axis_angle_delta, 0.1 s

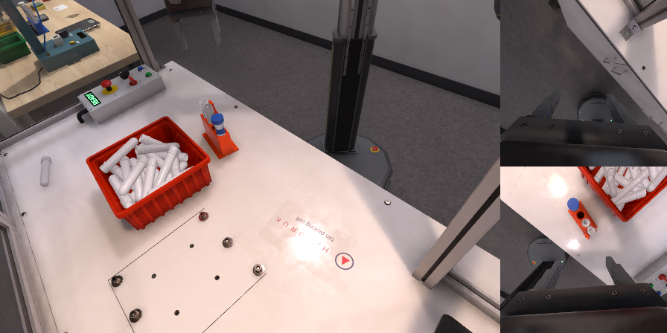R 350 -492 1144, 0 0 -100, 4 -100 0, 81. L 638 213 1051, 5 -4 -100, -8 -100 4, 86. Camera 1092 -258 1477, -65 -15 -74, -7 99 -14

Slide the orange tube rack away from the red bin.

right position: 1.1 -0.1 -2.4; rotation: 0.02 0.01 1.00 4.5; gripper: 6.4
left position: -0.7 -4.6 -1.8; rotation: -0.39 -0.54 -0.75 12.1; gripper: 8.0
